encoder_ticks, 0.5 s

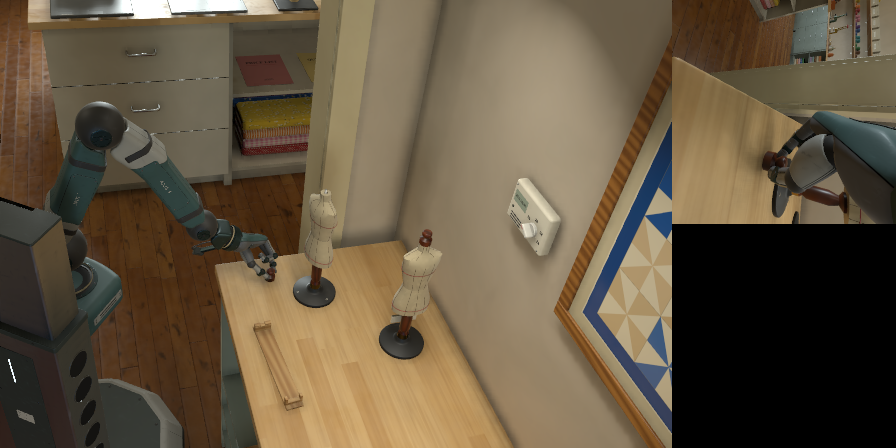R joints 54 14 138 -25 -56, 331 -406 24, -14 -65 -75, 98 -22 0, 5, tips 15 31 123, 16 60 124, 6 44 68. Torso joints 482. Base. Camera -915 -901 1330, 74 20 -64, 34 -94 10
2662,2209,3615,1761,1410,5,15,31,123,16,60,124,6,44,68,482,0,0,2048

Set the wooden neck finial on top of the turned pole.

2662,2139,3601,1845,1410,0,16,38,122,16,53,123,6,44,63,482,0,0,2048
